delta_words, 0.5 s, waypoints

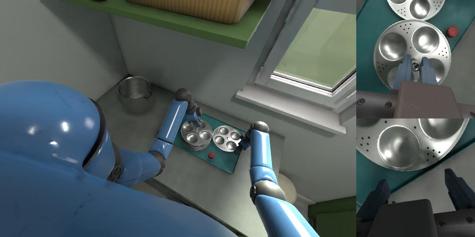R 378 825 379, -2 100 3, 82 0 58, 94. L 112 694 469, 41 91 -5, -12 0 -99, 17. Base. Camera 876, 0 81 59, 100 0 0

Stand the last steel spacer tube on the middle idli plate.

R right 0 L left 2 down 18 near 1 tipaway 0 close 16 B500500500
